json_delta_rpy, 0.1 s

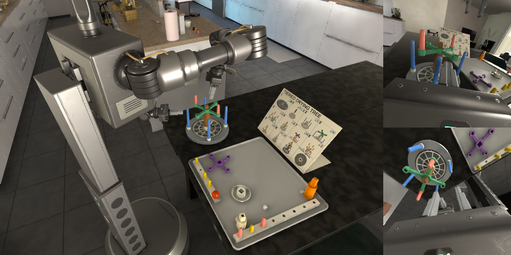R 496 -139 1116, -14 15 -98, -71 -71 -1, 39. L 423 27 964, 70 -71 0, -71 -70 0, 0. Base. Camera -272 -827 1753, 52 57 -64, 71 -70 -5

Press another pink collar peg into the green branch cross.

{"right": {"position": {"x": -7.0, "y": -21.8, "z": -6.7}, "rotation": {"roll": -0.4, "pitch": -0.2, "yaw": 0.0}}, "left": {"position": {"x": -3.1, "y": -10.4, "z": 3.5}, "rotation": {"roll": 0.0, "pitch": 0.0, "yaw": 2.5}}}
